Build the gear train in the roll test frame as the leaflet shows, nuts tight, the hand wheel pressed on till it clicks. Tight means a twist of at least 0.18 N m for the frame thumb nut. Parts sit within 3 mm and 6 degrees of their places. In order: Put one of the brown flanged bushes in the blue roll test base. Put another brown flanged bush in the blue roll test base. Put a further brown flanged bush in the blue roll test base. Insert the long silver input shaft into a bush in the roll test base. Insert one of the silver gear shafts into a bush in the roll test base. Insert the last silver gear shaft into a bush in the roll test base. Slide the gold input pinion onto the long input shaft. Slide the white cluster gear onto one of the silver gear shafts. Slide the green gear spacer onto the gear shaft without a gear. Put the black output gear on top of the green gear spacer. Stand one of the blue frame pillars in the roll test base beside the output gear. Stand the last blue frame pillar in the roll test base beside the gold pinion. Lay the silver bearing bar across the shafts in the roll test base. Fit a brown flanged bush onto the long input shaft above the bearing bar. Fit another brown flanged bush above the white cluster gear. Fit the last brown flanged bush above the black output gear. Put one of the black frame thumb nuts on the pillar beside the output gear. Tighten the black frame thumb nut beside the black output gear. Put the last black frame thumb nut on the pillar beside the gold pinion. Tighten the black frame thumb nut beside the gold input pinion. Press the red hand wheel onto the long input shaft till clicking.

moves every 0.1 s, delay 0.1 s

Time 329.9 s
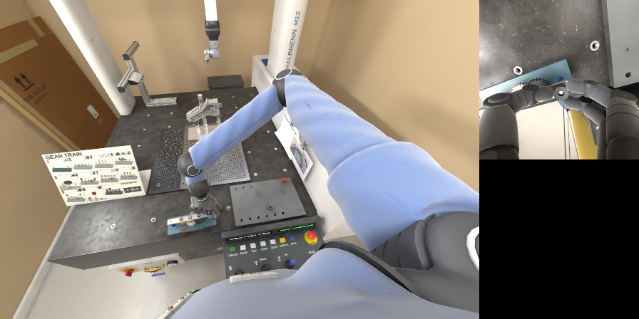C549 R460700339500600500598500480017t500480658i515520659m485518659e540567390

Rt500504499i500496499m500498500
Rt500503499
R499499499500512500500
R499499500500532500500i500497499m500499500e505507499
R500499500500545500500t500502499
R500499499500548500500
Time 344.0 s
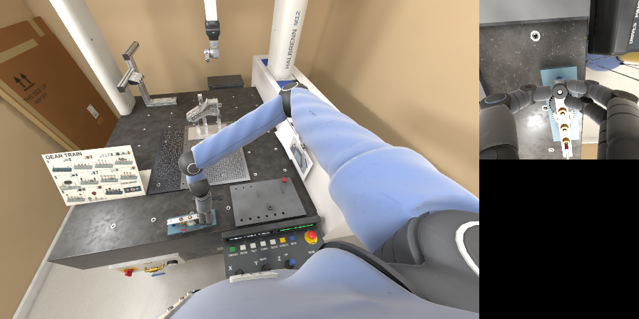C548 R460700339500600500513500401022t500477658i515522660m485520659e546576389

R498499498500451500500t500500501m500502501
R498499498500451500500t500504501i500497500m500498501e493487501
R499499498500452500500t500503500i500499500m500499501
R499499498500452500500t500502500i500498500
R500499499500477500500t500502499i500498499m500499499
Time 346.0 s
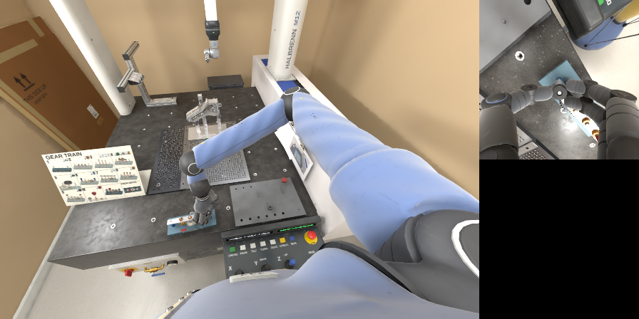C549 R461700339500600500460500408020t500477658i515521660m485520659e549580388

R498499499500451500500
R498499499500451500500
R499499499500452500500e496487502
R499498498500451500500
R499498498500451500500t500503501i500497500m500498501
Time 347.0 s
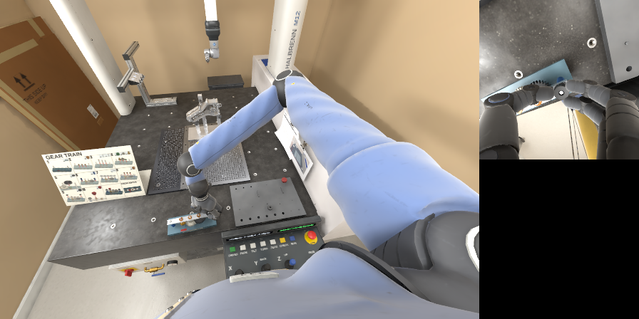C548 R460700339500600500595500470015t500482657i515519659m485518659e541568390

R501498499500549500500t500503499i500496499m500497500e511513499
R501499499500550500500m500498500
R500499499500550500500t500503499i500497499
R500499498500550500500t500502499i500499499m500499499e509512498
R500499498500549500500t500502500m500500499
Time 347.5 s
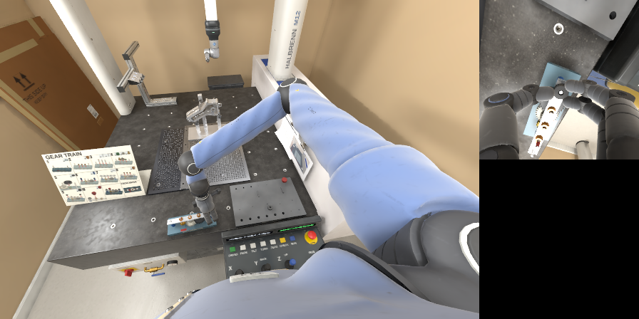C549 R460700340500600500542500409014t500481658i515518659m485517659e546574389

R500499498500550500500m500501500
R501499498501550499500t500501500i500499500m500500501
R500499497500550500500t500500499e506510498
R499499497500540500500t500499499i500501500m500501500
R499499498500505500500t500498499i500503500m500503500
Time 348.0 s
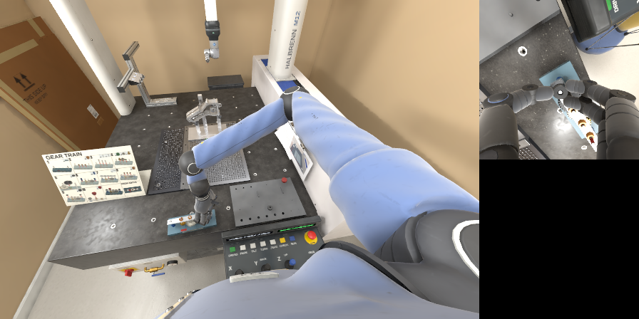C549 R461700340500600500454500411017t500479659i515519659m485518660e549580388

R499499498501470500500
R498499499501454500500i500502500
R498499499500451499500
R498499499500451499500e495486503
R499499499500451500500m500501500
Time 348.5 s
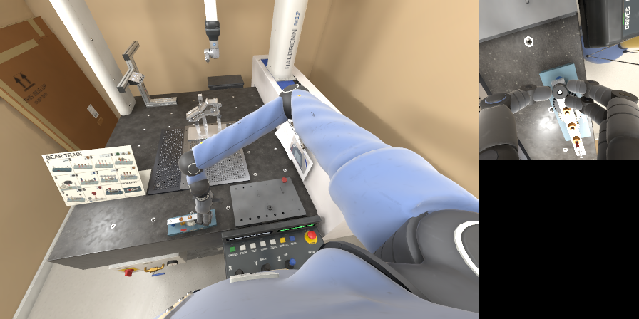C548 R460700340500600500495500400022t500477658i515522659m485520660e547578388

R499499499500452500500
R499499498500452500500
R499499498500451500500t500504501i500497501m500497501e495487502
R499498498500451500500t500502500i500499500m500498500
R499498498500452500500t500502500i500498500m500498500
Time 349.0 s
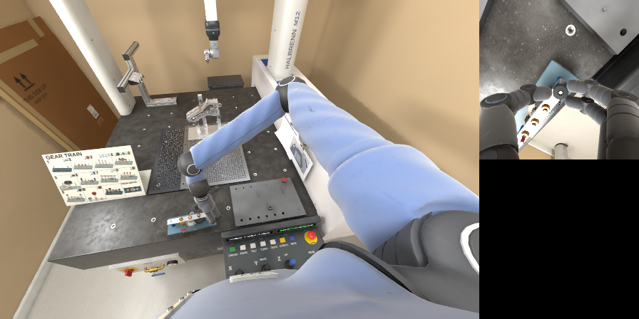C549 R460701339500600500576500435021t500477658i515521660m485521660e543571389

R499499498500464500500m500499499
R499499499500483500500t500504498i500496498m500497498
Rt500506497i500495498m500495498
Rt500504498i500496498m500497499
Rt500502499i500496499
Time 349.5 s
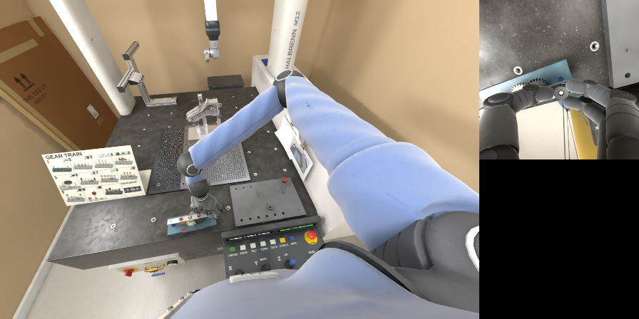C548 R460700339500600500598499480015t500481657i515519660m485518659e541568390

Rt500505498i500494498m500496498
Rt500507497i500493497m500494498
R499499498500506500500i500493497e501499500
R499499499500515500500t500507497i500492497m500494498
R499499499500520500500
R500499499500522500500t500508496m500493497
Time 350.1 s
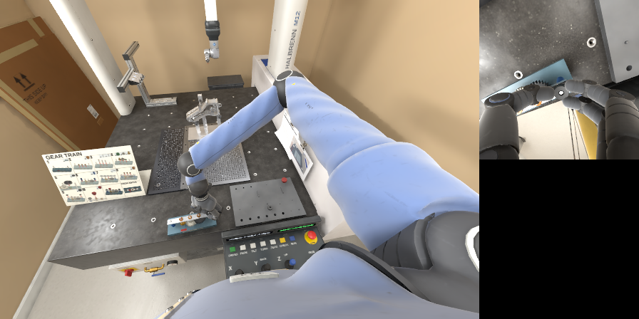C548 R460700339500600500594500466014t500482658i515518659m485517659e541568390

R500499499501523500500t500509496i500492497m500492497
R499499499501523500500t500510495m500491496
R499499498500522500500t500511494i500492496
R500499498500522500500m500491496
R500499498500519500500e505503500
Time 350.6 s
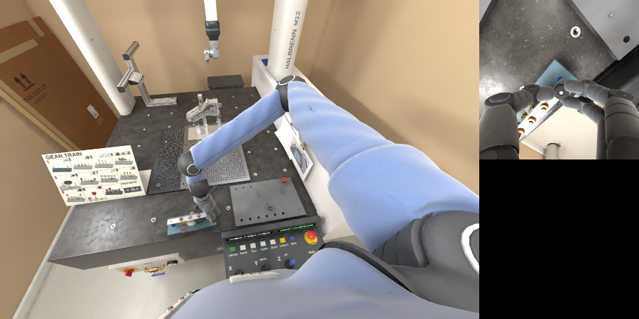C549 R460700340500600500573500432012t500482658i515517659m485516659e543572389

R500499498500514500500
R499499498500510500500
R499499498500508500500
R500499499500498500500
R499499498
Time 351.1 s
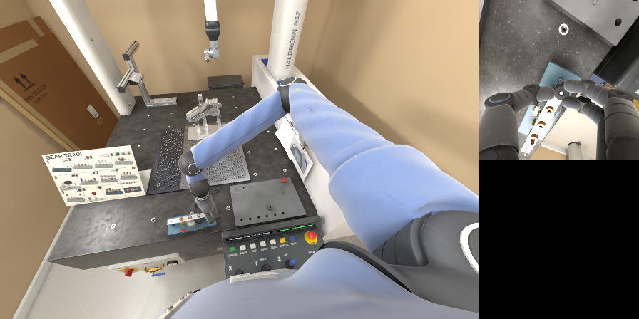C549 R460701340500600500558500419012t500482658i515517659m485516659e545573389

hold
hold
hold
R500498498500506500500
R500498497500512500500
R500498497501515500500
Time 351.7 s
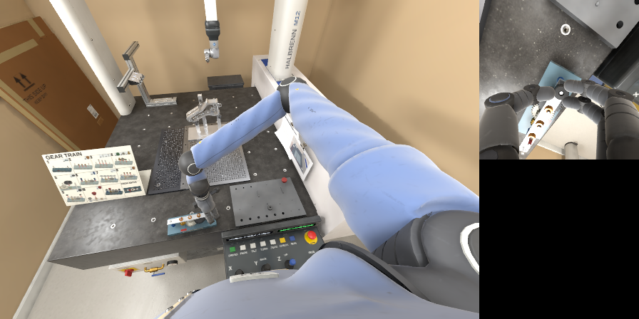C549 R460700340500600499559500420012t500482658i515517659m485516659e545573389

R499498497501514500500
R499499496500509500500
hold
Ri500495498m500490495
hold
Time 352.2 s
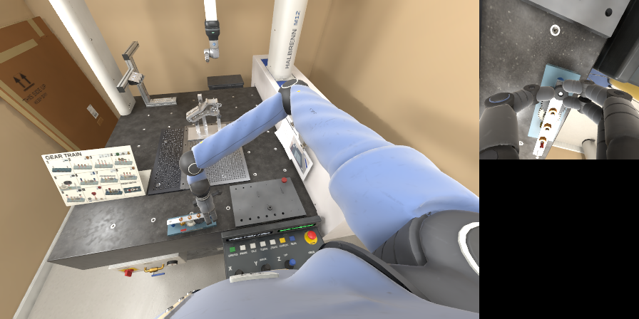C549 R460700340500600500544500410012t500482658i515515659m485517660e546575389

hold
R498498497500506499500
R498498497500512500500
R498499496501515500500
R498499496501514500500
R497499496500509500500
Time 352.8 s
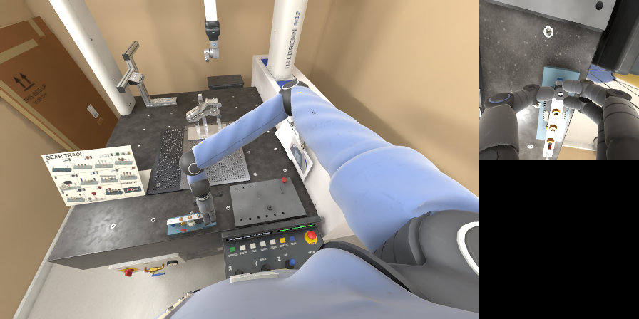C549 R461700340500600500529500404012t500481658i515515659m485518660e546576389

Re499498500
R498499497
hold
hold
R498499497500506500500
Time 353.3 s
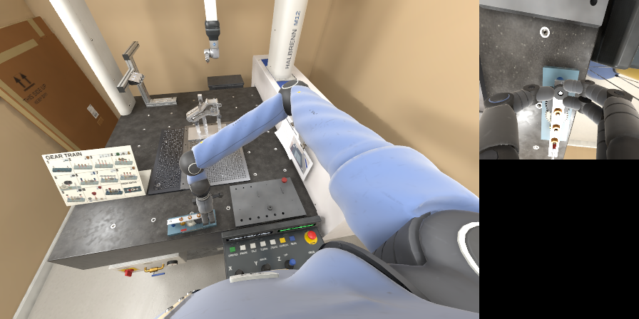C549 R461700340500600500524500403013t500481658i515516659m485517660e546575389

R498499497500512500500
R499499497500515499500
R499499497500514499500
R499499497501509500500
hold
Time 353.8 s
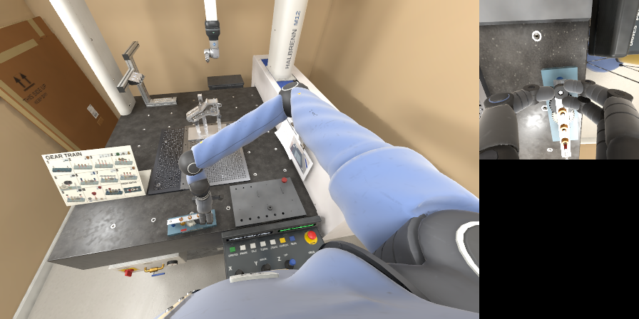C549 R461700340500600499505499400012t500481658i515517660m485516659e547577388

hold
R499499499500500500500
hold
hold
hold
R499499499500500500500
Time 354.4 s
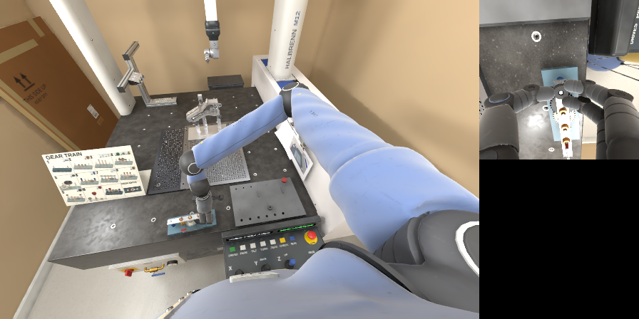C549 R460700340500600500505500400012t500481658i515517660m485516659e547577389

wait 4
Rt500505498i500496499m500496498
Rt500499500i500499500m500500501
Rt500498500i500501500m500502500
Rt500497500i500503500m500503500
Rt500497500i500504500m500504500
Rt500496501i500505500m500506500
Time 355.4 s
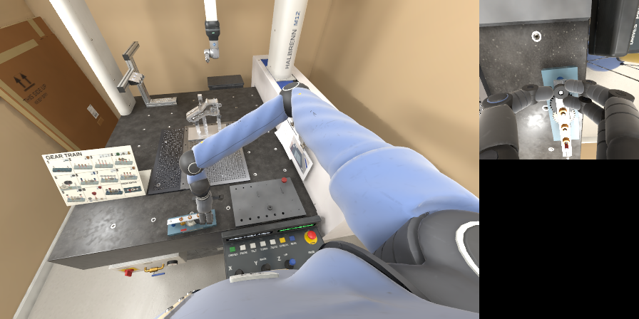C548 R460700340500600500505500400017t500479658i515519660m485518660e547577389

Rt500497500i500504500m500506500
Ri500504500m500503500
Ri500501500
hold
Ri500499500
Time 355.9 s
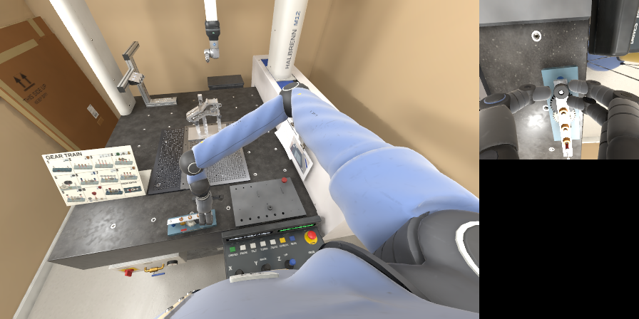C548 R460700340500600500505500400027t500475658i515524660m485524660e547577389

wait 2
R501486498500501500500e495476503
R504474497t500499501i500501500m500501500e497461506
R513471499501498500500e510466505
R524478501500493499500
R530487504500488499500t500499500
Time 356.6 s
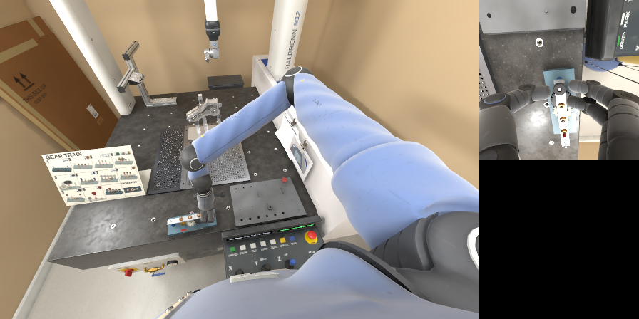C548 R465691340500600501506501400028t500474659i515524660m485525660e548565390

R532498504500484500500
R536504504500482500500
R542505505500482499500
R544506505500482499500e549497495
R543506505500482500500e551495493
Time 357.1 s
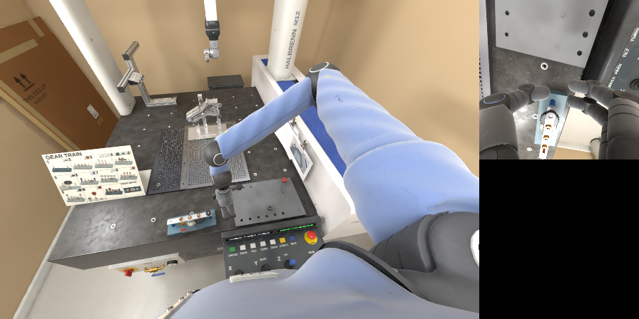C549 R484691343500600501536501407029t500474659i515525660m485525660e567562390

R544506506500482500500
R544505506500483500500
R544505506500483499500
R543506505500482499500
R543506505500482500500e552496481
